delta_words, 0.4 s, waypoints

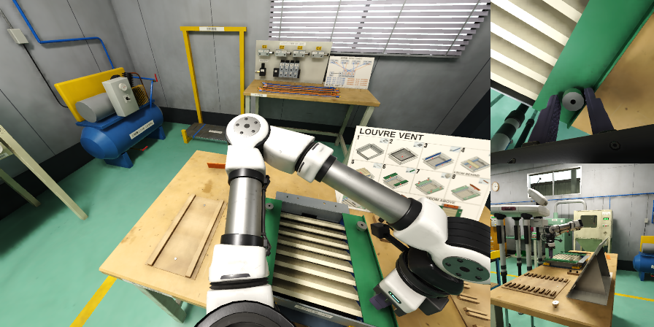R 300 466 114, 0 100 0, 88 0 48, 33. Base. Head 0 39. Camera 550, 0 63 78, 100 0 0

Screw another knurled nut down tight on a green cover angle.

R right 0 ccw 8 close 33 B500500500
